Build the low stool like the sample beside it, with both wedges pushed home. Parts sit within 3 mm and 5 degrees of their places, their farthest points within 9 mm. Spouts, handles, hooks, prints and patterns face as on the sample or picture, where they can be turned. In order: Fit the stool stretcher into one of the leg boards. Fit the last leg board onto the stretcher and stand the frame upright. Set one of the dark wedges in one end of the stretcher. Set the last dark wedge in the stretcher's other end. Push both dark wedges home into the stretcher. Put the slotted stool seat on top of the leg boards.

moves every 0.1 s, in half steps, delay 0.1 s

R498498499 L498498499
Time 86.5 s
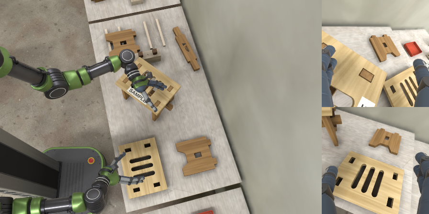C569 R470830302575552541557480421126t500425646i512574647m488574647e353784254 L501822382575551458473465410126t500575645i512426647m488426647e390781380

Lt500502499i500498499m500498499
Lt500510495i500490495m500490495
Lt500520488i500480489m500480489
Lt500524484i500476485m500476485
Lt500518486i500481486m500481486
hold
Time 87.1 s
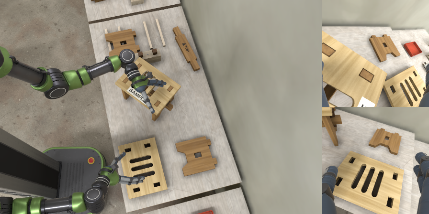C569 R470830302575552541557480421126t500425646i512574647m488574647e354784254 L501822382575551458473465410126t500599631i512403633m488403633e390781380

Lt500504496
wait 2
Rt500498499i500503499m500503499
Rt500490495i500510495m500510495
Rt500480488i500520488m500520488
Rt500476483i500524484m500524484
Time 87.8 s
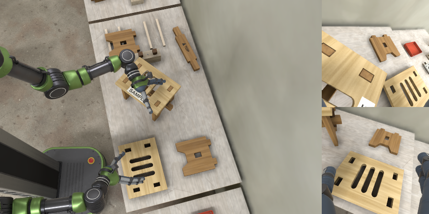C569 R470830302575552541557480421126t500416641i512583642m488583642e354784254 L501822382575551458473465410126t500602627i512400630m488400630e390781380

Rt500481486i500520486m500520486
hold
hold
hold
R498500496t500501500i500499500m500499500 Lt500499501i500501501m500501501
R498502489497498500500t500510507i500490506m500490506 L496494499499498502500t500490507i500510506m500510506
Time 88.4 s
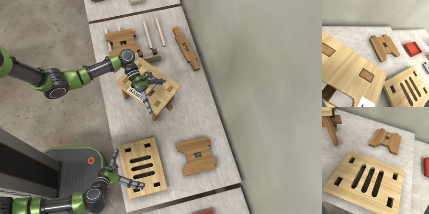C569 R470830302575552541557480421126t500397627i512602629m488602629e354784254 L501822382575551458473465410126t500602627i512400630m488400630e390781380

R500508476493496503500t500513509i500487509m500487509 L492490497497494505500t500487509i500513508m500513508
R505516452487490505500t500512508i500487508m500487508 L487482498494488513500t500488508i500512508m500512508
R506524429479486509500t500510507i500489507m500489507 L483474496489482519500t500490507i500511507m500511507
R509532404474480513500t500512508i500489507m500489507 L479468495484478526500t500488508i500513508m500513508
R513538389468478514500t500503501i500497501m500497501 L475464494482474529500t500489508i500513508m500513508
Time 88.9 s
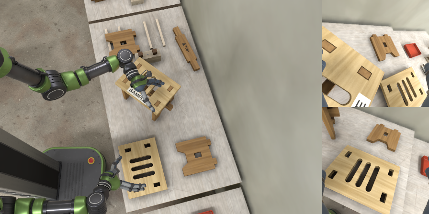C569 R471833293570558541563475426126t500412638i512586639m488586639e358785256 L499820382574555461483459410126t500587638i512415640m488415640e385782378

R513540382467476516500t500512506i500490505m500490505 L475466494481470531500t500488506i500511505m500511505
R512542379464476516500t500504503i500496503m500496503 L475468494481470531500t500487503i500511503m500511503
R512542379463476518500t500501502i500499502m500499502 L475474494481470531500t500486501i500510501m500510501
R512542379463476518500t500500501i500499501m500499501 L472478495480470532500t500487500i500513500m500513500
R512542379463476518500t500512505i500491504m500491504 L473482496480470532500t500488500i500512500m500512500
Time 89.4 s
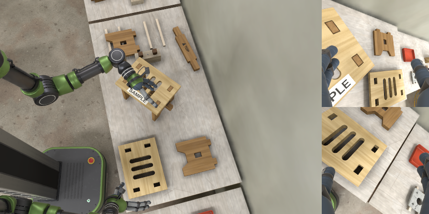C569 R474843268556575536578467446126t500420643i512579644m488579644e373785254 L494814381567567468513447416116t500567645i512433647m488433647e377784373

R512542379463476518500t500502501i500498501m500498501 L473486496480470532500t500488500i500512500m500512500
R512544379463476518500 L473492496481470531500t500488500i500512500m500512500
R513542382464476516500 L473496496481470531500t500488500i500512500m500512500
R511538390465476515500 L475500497481470531500t500499500i500501500m500501500
R509534404469478512500 L475504497481470533500t500491500i500507500m500507500
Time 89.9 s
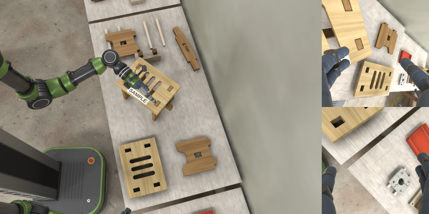C569 R476852242541588523589467470126t500422644i512577645m488577645e389782248 L488812380557577471543442431080t500549645i512452647m488452647e371785370

R508526427476484510500 L474508499481470533500t500496500i500504500m500504500
R505516452483490507500 L474512499480472532500t500495500
R501508474 L475514497482472529500t500494500i500505500m500505500
L480514498484476526500t500484498i500512499m500512499
L484512498489482519500t500496500i500503500m500503500
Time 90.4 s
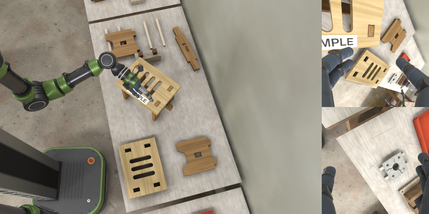C569 R478857229533593514594469483126t500422644i512577645m488577645e396780245 L483815380544585470569447451067t500541646i512457647m488457647e368785368

L488510499492488514500t500505500i500498500m500498500
hold
hold
L497500500
hold
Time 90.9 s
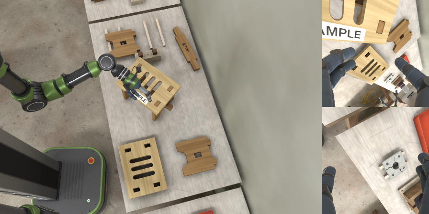C569 R478857229533593514594469483126t500422644i512577645m488577645e396780245 L482816380539587470577451458068t500543645i512458646m488458646e368785368

hold
hold
L497498500
R497498500 L494498501
hold
hold
R497498500 L497498500
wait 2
B502501501
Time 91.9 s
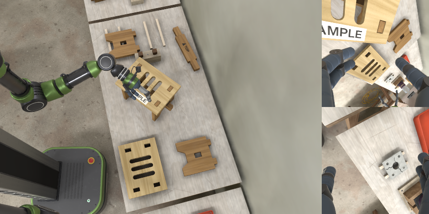C569 R477857229533593514594469483126t500422644i512577645m488577645e396780245 L481816380539587470577451458068t500543645i512458646m488458646e368785368

B507505503
B515511506
B523517509
B531523512
B537528515
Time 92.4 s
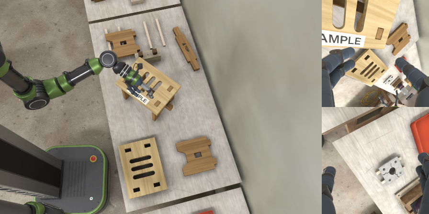C569 R485857236533593515594469485126t500422644i512577645m488577645e406780254 L486815387540587471577451460068t500543645i512458646m488458646e376785375

B543532518
B548535520
B552538521
B554540522
B555542523
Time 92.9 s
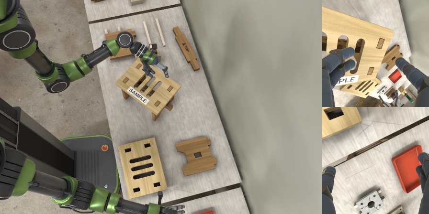C569 R515857266532593517595469492126t500422644i512577645m488577645e436780278 L505816416541587473580451465068t500543645i512458646m488458646e396785397

B556542524
B556542523
B554540522
B551538521
B547535520
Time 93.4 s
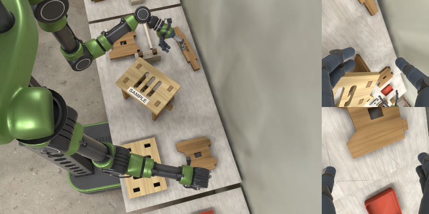C569 R547857304530593519595469500126t500422644i512577645m488577645e466780308 L524816453543587477583451472068t500543645i512458646m488458646e416785423

B542531517
B536526515
B529521512
B522516509
B514510506
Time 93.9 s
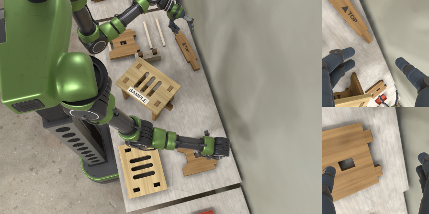C569 R566857330529593521595469505126t500422644i512577645m488577645e483780328 L535816478545587479584451477068t500543645i512458646m488458646e428785440

hold
hold
hold
hold
hold
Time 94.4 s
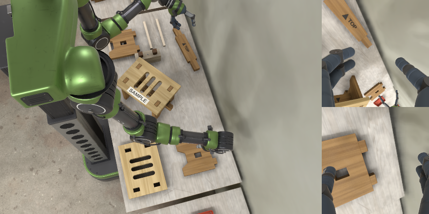C569 R568857332529593521595469506126t500422644i512577645m488577645e485780330 L536816480545587480584451478068t500543645i512458646m488458646e429785442

hold
hold
hold
hold
hold
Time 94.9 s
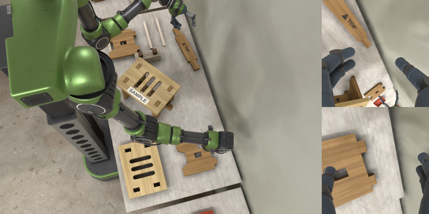C569 R569857333529593521595469506126t500422644i512577645m488577645e485780330 L537816481545587480584451478068t500543645i512458646m488458646e429785442

hold
hold
hold
R490502498497498500500 L501508504498498501500
R479506491493496501500 L502520509497494503500
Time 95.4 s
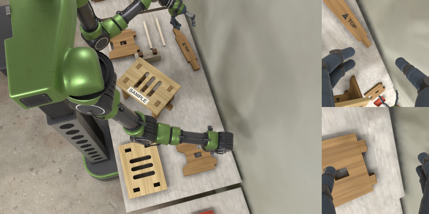C569 R568857333529593521595469506126t500422644i512577645m488577645e485780330 L536816480545587480584451478068t500543645i512458646m488458646e429785442

R456514483487492503500 L505544515494486502500
R440520473481488503500 L506566519491480505500
R426526469477486504500 L507590518487474509500
R426526469477486504500 L509606513482472513500
R441522475480488504500 L510612505479472516500
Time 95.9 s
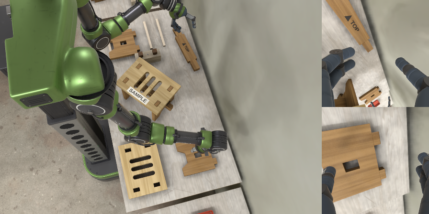C569 R558861328526596512595472516126t500422644i512577645m488577645e475783331 L538829483544588479588454492068t500543645i512458646m488458646e431785443

R457516481486492502500 L510612496476472518500
R478508490491496502500 L509606489476474521500
L509596486474474522500
L510582484474476525500
L510568484474478525500
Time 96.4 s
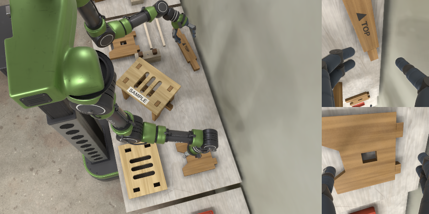C569 R551864325524597506594476523126t500422644i512577645m488577645e471784331 L540852482536589471593468517068t500543645i512458646m488458646e437784447

L509552486473480526500
L509540489474482525500
L510526494474484525500
L510516496478486524500
L509506498484490519500
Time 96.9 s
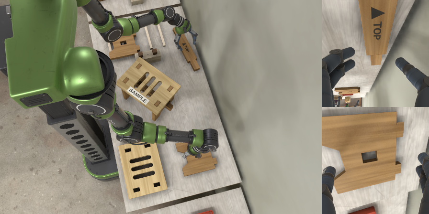C569 R551864325523597505594476523126t500422644i512577645m488577645e471784331 L542862479524587457594491534068t500543645i512458646m488458646e447782453

L504502499489494512500
hold
L499498498497498503500
hold
hold
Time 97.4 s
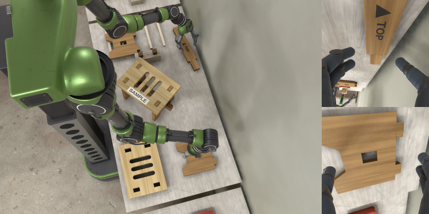C569 R551864325523597505594476523126t500422644i512577645m488577645e471784331 L543863479519586452592501538068t500543645i512458646m488458646e450781455

hold
hold
hold
R499506498500500503500t500499499 L498506501
R500514500500500506500 L500516500
R504530499498498513500 L501532502
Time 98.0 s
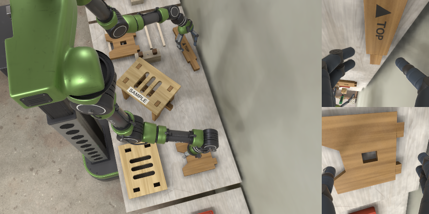C569 R551865325522597505595477523126t500422644i512577645m488577645e472783331 L544864479519586452592501538068t500543645i512458646m488458646e451781456

R507544499496498520500 L503544503502498499500
R509554498494498524500 L501554502
R507556499493500525500 L504556502500498497500
R503548500494500521500 L502550499
R500536500496500517500 L500538500
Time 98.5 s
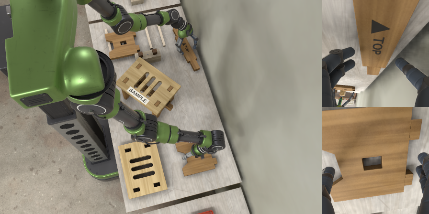C569 R553876325507600502597493524126t500421643i512577645m488577645e489778331 L545875480520586452592500539068t500543645i512458646m488458646e458777460

R497522500498500513500 L497524500
R497512500 L496514501
R497506500498500504500
hold
hold
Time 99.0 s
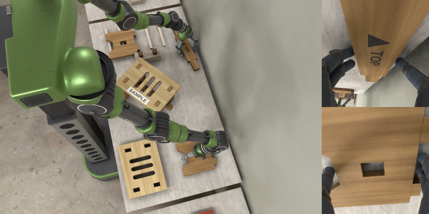C569 R552879325500600500597500524126t500421643i512577645m488577645e498774331 L545878480520586452592500539068t500543645i512458646m488458646e461775463

hold
hold
hold
Rt500503502i500496502m500496502 L495502497t500496500i500504501m500504500
Ri500495501m500495501 L495502497502502499500t500495500i500505500m500505500
Rt500504502i500495501m500495501 Lt500495500m500505500
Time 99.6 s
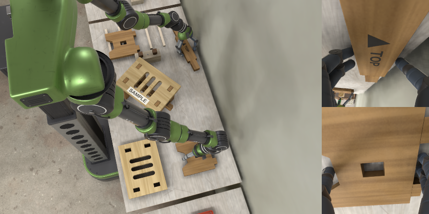C569 R552879325500600500597500524126t500422644i512575646m488575646e498774331 L545878480520586452592500539066t500542645i512458646m488459646e462775463

Rt500505501i500494501m500494501 Lt500495500i500505500m500505500
Rt500505500i500494500m500494500 Lt500495500i500505501m500505500
Rt500505502i500494502m500494502 Lt500499500m500505500
Rt500519506i500485504m500485504 Lt500501500m500501500
Rt500533508i500475506m500475506 Lm500499500
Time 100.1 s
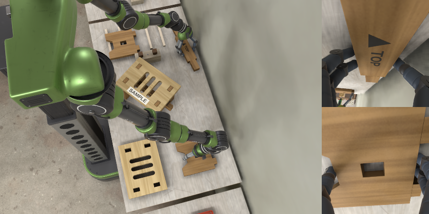C569 R552879325500600500597500524126t500425645i512570646m488570646e498774331 L545878480520586452592501539058t500537645i512459646m488464647e462775463

R497494500502500499500t500537507i500472505m500472505 L496500498
R497490500502500496500t500538506i500470504m500470504 L497494497
R497478500502500490500 L497480497t500489498i500509499m500509498
R498464501504500483500 L497464497500502497500t500477494i500518497m500518496
R497446508507502478500 L493444492499504493500t500468490i500523495m500526494
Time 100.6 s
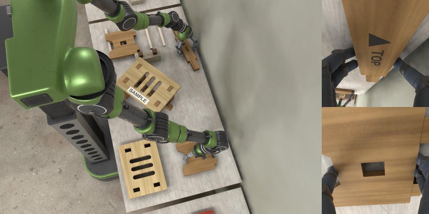C569 R552878325503600501597497524124t500428646i512569647m488569647e491777331 L545877480520586453592500539054t500535645i512464646m488465646e458777461

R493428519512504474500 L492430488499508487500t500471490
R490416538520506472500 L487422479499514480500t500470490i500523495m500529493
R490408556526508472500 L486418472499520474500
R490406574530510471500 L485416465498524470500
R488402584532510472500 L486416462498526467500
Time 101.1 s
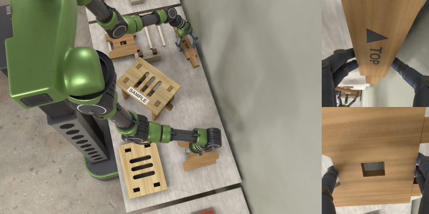C569 R552862332522597513595476518124t500428646i512569647m488569647e470784332 L543862476525583450595489530051t500533644i512465646m488465646e446782453

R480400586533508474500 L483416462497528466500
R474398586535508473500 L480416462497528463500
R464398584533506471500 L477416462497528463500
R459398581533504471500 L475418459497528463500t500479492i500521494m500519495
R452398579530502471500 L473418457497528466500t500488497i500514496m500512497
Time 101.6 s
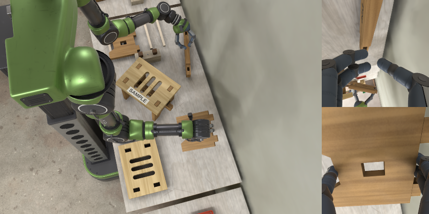C569 R547841351542585532589454504124t500428646i512569647m488569647e451785332 L540844467535574443593465511000t500506635i512485642m488491640e436784447

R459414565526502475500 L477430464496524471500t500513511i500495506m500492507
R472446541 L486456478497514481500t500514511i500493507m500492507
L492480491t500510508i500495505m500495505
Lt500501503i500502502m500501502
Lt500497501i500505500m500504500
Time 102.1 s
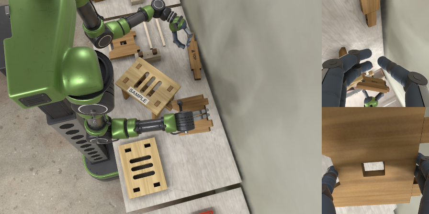C569 R541828362553573542582443496124t500428646i512569647m488569647e440784332 L536833462539568438587451501010t500513645i512485647m488488647e433785445

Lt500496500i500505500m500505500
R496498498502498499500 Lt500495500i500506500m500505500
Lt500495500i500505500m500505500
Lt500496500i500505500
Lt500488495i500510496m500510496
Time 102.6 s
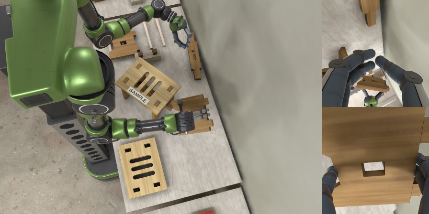C569 R541828362553573543582442497124t500428646i512569647m488569647e440784332 L537833462539567437587451501000t500507646i512493647m488494647e433785445

Lt500481489i500516492m500516492
R496490501502500499500 L502504496501500502500t500490493i500507495m500508495
R490482506502498496500 L503510492502498506500t500514501i500485501m500485501
R480464517505498490500 L511526480505496512500t500532503i500465502m500466502
R470446529505496485500 L518540469510494518500t500536503i500468502
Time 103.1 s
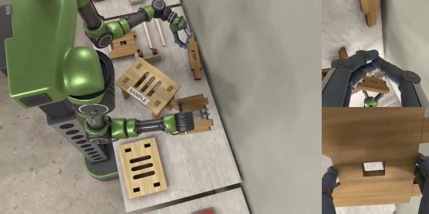C569 R541826362554572544581441497124t500428646i512569647m488569647e438784331 L537834461538569438588452501000t500508644i512491645m488492646e433785445

R457430542510494478500 L527558458514492525500t500529501i500473500m500472500
R448422553512492471500 L533570450516490531500t500516499
R437424562515490468500 L537578444518488532500
R429430567518488469500 L538580443519488534500
R421442571519486467500 L538580443519488534500
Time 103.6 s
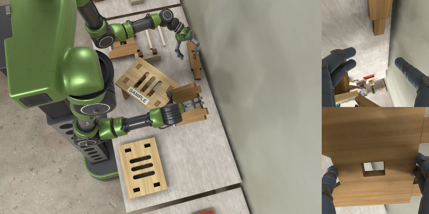C569 R531812373563558551569428496124t500428646i512569647m488569647e423780326 L544849452526581448596471503068t500543645i512458647m488458647e438784445

R417452572522484468500 L540580442517488535500
R410464573523482469500 L538576446518488532500
R406474571525482471500 L535568451515490529500
R402484570527480474500 L527554461514492522500
R397488568529478475500 L518536471509494516500
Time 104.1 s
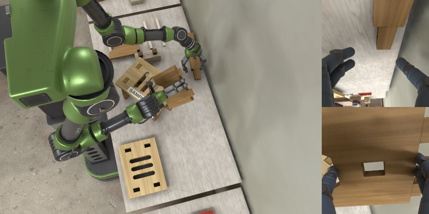C569 R514803389567533566552415490124t500428646i512569647m488569647e410770305 L551866441509591459599495509069t500544645i512458646m488457647e453781445

R395488565530476479500 L510520484506496510500
R394484561530476482500 L502508493
R400478555531476487500
R409474547529476491500
R428474536522480494500
